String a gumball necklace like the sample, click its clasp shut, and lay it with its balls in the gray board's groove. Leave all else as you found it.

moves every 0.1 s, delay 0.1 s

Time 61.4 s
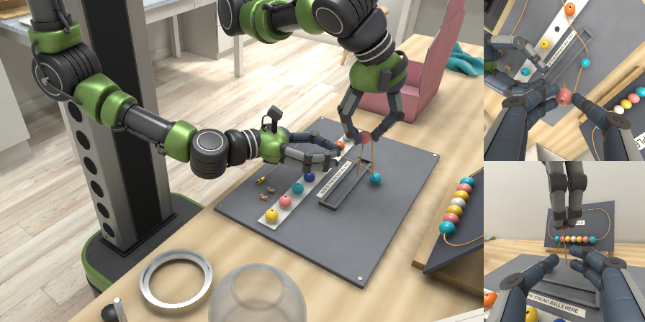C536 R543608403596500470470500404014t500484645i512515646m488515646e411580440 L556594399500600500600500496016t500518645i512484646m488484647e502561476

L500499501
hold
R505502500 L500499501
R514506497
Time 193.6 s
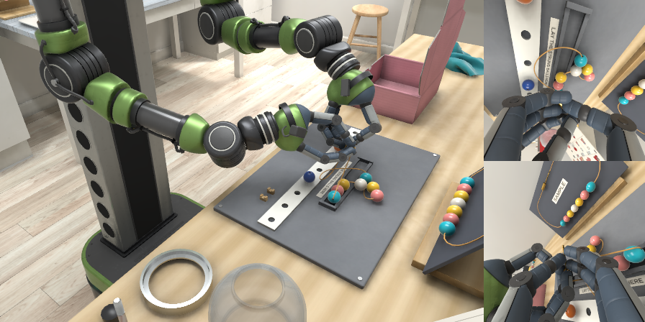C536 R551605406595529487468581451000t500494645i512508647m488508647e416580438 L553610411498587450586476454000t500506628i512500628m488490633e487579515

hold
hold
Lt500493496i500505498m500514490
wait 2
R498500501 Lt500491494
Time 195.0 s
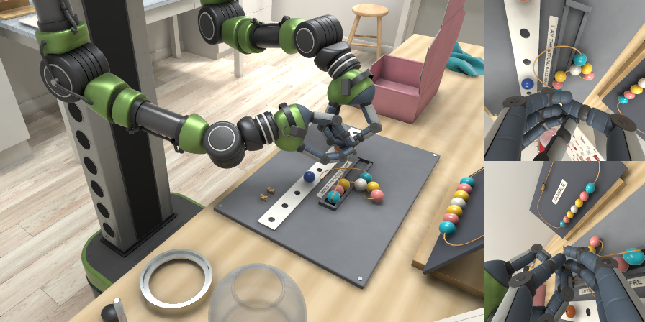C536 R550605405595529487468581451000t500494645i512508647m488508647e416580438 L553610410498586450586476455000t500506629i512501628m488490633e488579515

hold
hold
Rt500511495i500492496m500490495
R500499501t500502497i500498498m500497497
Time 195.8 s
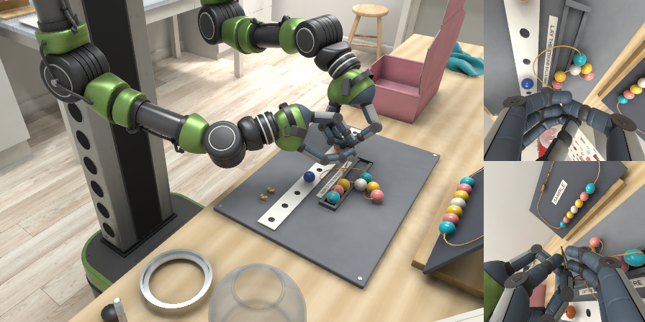C536 R551605405595529487468581451007t500488645i512511646m488511646e416580438 L553610410498586450586476455000t500506629i512501629m488491633e488579515

Rt500498500
hold
Rt500501500
hold
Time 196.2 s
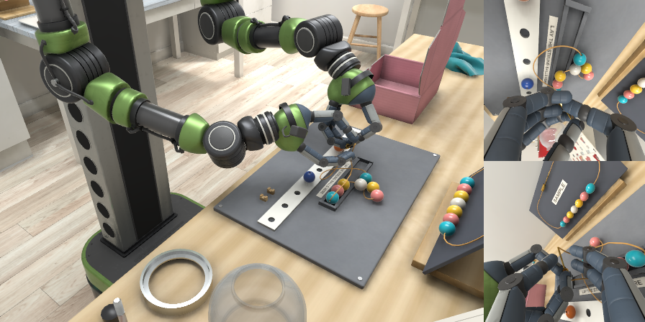C536 R551605405595529487468581451017t500482645i512516647m488516647e416580438 L553610410498586450586476455000t500506629i512501629m488491632e488579515

R499499500
R499498500
hold
R499498499
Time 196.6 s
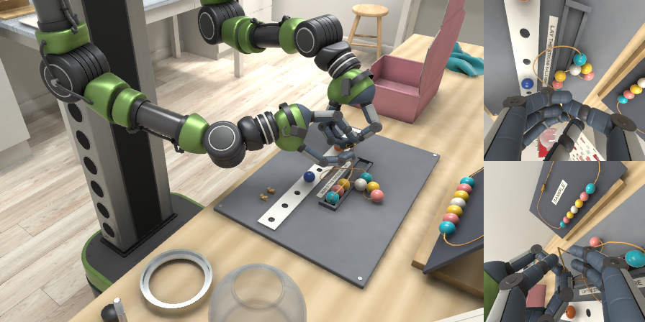C536 R551605404595529487468581451016t500483645i512516647m488516647e416580438 L553610410498586450586476455000t500506629i512501629m488491632e488579515

R497498499
R493496498
R488494498 Lt500492495m500515489
R484492497
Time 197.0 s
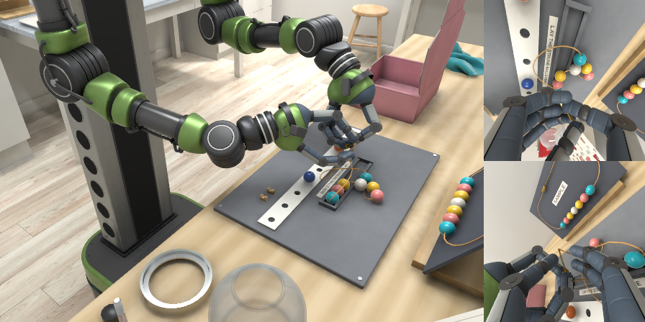C536 R550604404595529487468581451016t500483645i512516647m488516647e416580438 L553610410498586450586476455000t500506629i512501629m488491632e488579515

R482490495
R481489493
R485490493
hold
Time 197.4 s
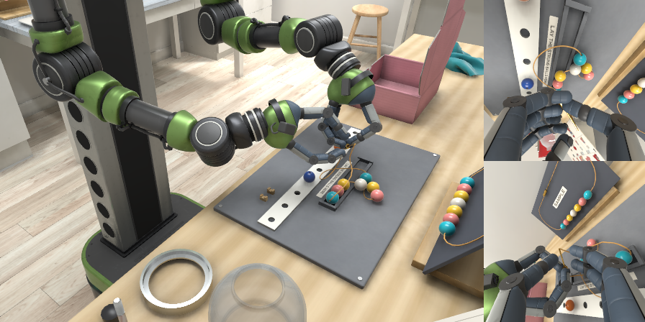C536 R545601402595529487468581451016t500483645i512516647m488516647e411580440 L553610410498586450586476455000t500506629i512501629m488491632e488579515

hold
hold
R499499501
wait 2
R495497495493498499500t500496500i500504500m500504500
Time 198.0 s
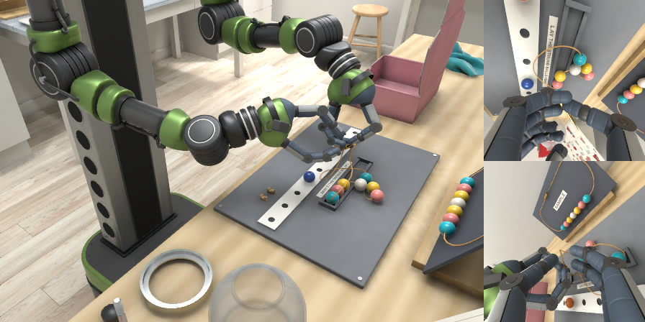C536 R542600401595529487468581451016t500483645i512516647m488516647e410580441 L553610410498586450586476455000t500506629i512501629m488491632e488579515

R490495489486496497500t500493500i500507500m500507500
R487494484480495496500
R486494482478494496500
R487494482477494496500
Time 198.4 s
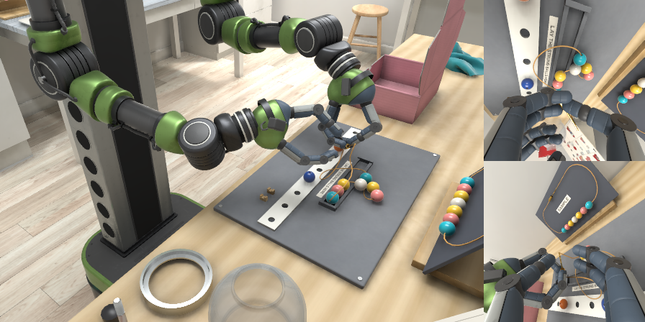C536 R540599398596526487472575441027t500477646i512521647m488521647e410580441 L553610410498586450586476455000t500506629i512501629m488491632e488579515

R488494481477494496500 L498499501
R490494480478495495500 L493500502
R492494479478495495500 L487501502
R493495478478495495500 L482502503503502499500
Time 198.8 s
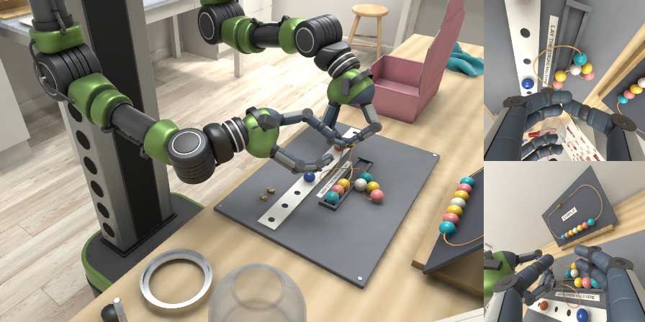C536 R536597392598518488479558421030t500476646i512523647m488523647e412580439 L552610410498586450586476455000t500506629i512501629m488491632e487579515

R494495478478494496500 L479501503507505498500
R495496478478494496500 L479501503510507497500
R497496477478494496500 L479501502511508497500
R498496477478495496500 L480502502512508497500
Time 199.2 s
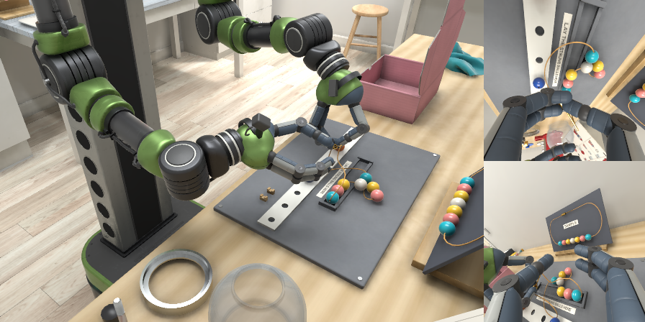C536 R534595385599510490487538408030t500476646i512523647m488523647e417580434 L546611411497589455583477450000t500506629i512501629m488491632e486579516

R499496477478495496500 L480503503512508497500
R499496478478495496500 L480503503513508497500
R499496479479495496500 L480504504513509497500
R499497485485496497500 L480505503512509497500
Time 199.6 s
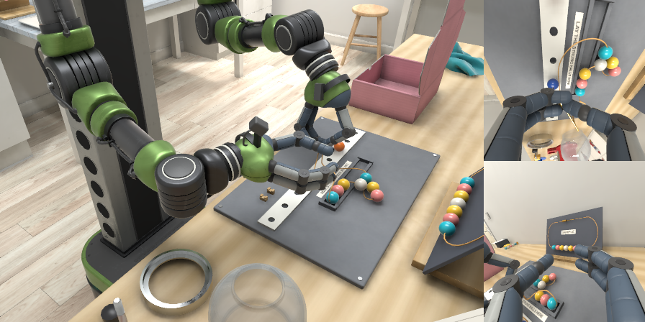C536 R534594377600503495494514401030t500476646i512523647m488523647e422579427 L540612412497595468578482440000t500506629i512501629m488491632e485579514

R499498492 L481506504512509497500
L481507504512508497500
R499499501499500500500 L482507504512508497500
L482508504512508497500
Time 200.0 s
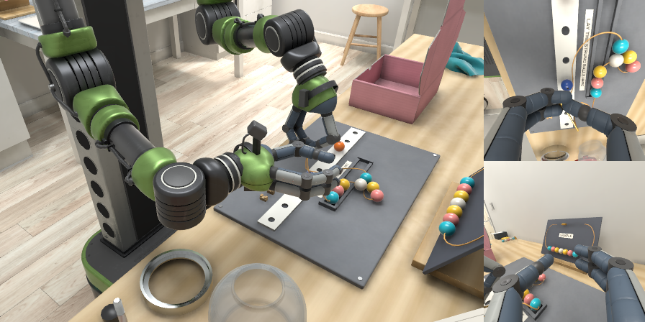C536 R533594373600500498498501400030t500476646i512523647m488523647e424578423 L534614413498598482571488430000t500506629i512501629m488491632e485579512

L483509504512508497500
R500499501 L483511504512508497500
L484512503512509497500
L485513502512509497500t500492496m500515488
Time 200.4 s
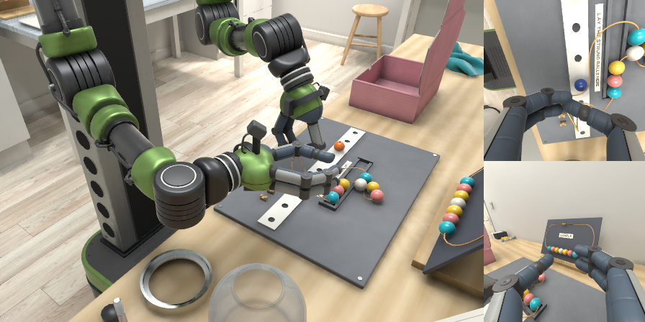C536 R533594373600500498498500400030t500476646i512523647m488523647e424578423 L528617415501600496564496423000t500506629i512501629m488491632e485578510

L486515502512509497500
L489516501512508497500
L490517501512508497500t500491493m500514489
L493516500509506497500
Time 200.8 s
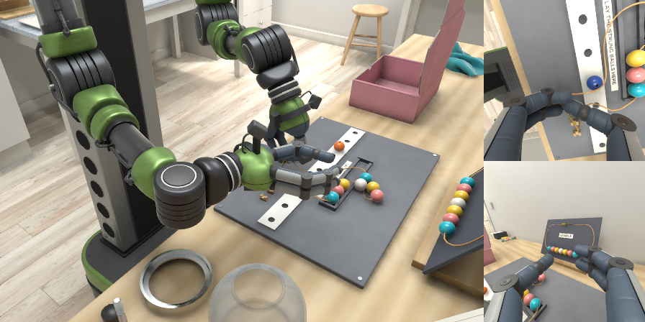C536 R533593373600500498498500400030t500476646i512523647m488523647e424578423 L523623416506599511554506416000t500506629i512501629m488491632e484577506

L494514500t500491494m500515488
L496510500
L498505501
L499501501500500500500t500491494m500512493
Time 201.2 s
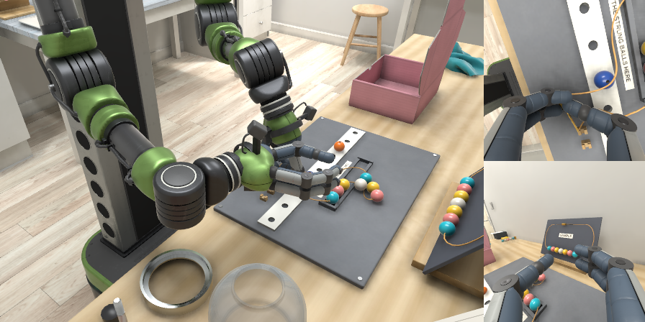C536 R533593373600500498498500400030t500476646i512523647m488523647e424578423 L522627415509598517551510415000t500506628i512501629m488491632e484577504

hold
L500499501
hold
hold
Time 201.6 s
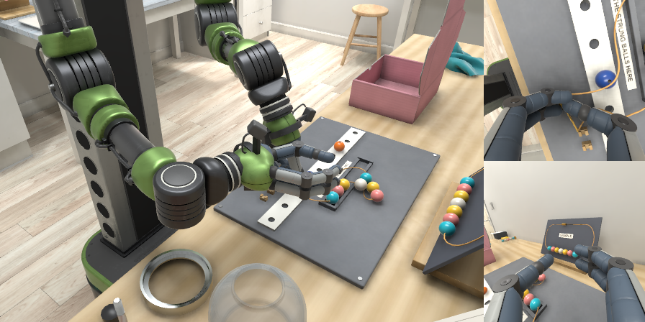C536 R533593373600500498498500400030t500476646i512523647m488523647e424578423 L521628415508598517551510415000t500506628i512501629m488491632e484577504

hold
hold
hold
R500500501
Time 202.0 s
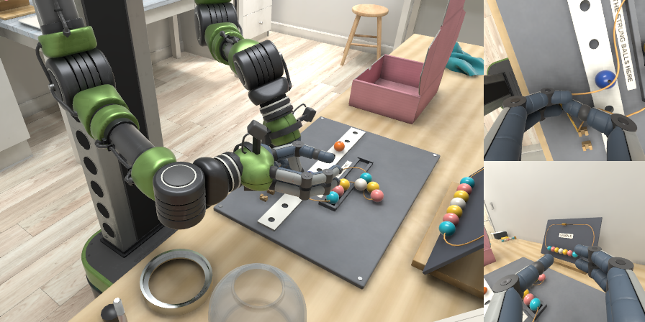C536 R533593373600500498498500400030t500476646i512523647m488523647e424578423 L522627415508598517551510415000t500506628i512501629m488491632e484577504

hold
hold
hold
hold
